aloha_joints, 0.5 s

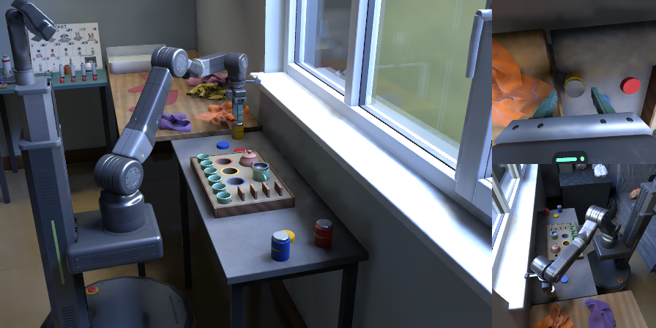R joints -45 52 41 -1 87 46, 582 421 840, 0 -1 -100, -2 -100 1, 66. Torso joints 253. Base. Camera 5 -1598 1584, 26 87 -42, 96 -29 0
[-0.778, 0.914, 0.717, -0.009, 1.517, 0.797, 0.60, 0.253, 0.000, 0.000, 0.000]

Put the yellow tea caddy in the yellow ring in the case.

[-0.778, 0.916, 0.719, -0.005, 1.507, 0.797, 0.60, 0.253, 0.000, 0.000, 0.000]
